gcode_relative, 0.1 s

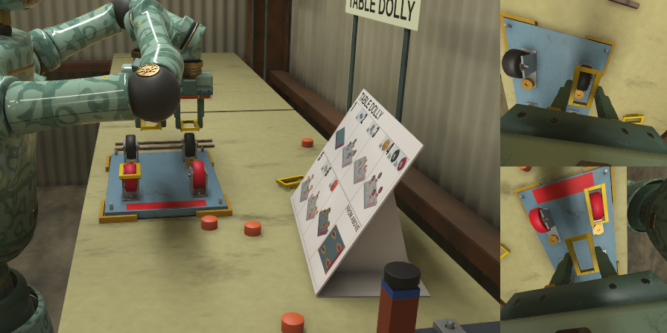R 421 -29 162, 0 0 -100, -100 1 0, 42. L 516 117 116, 0 0 -100, 100 -1 0, 42. Base. Camera 394 -1287 495, 18 93 -33, 98 -19 2

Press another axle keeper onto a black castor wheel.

T1 G91 G1 X0.0 Y0.0 Z0.0 A0.0 B0.0 C0.0 S32.3
T2 G91 G1 X0.0 Y0.0 Z0.0 A0.0 B0.0 C0.0 S32.2
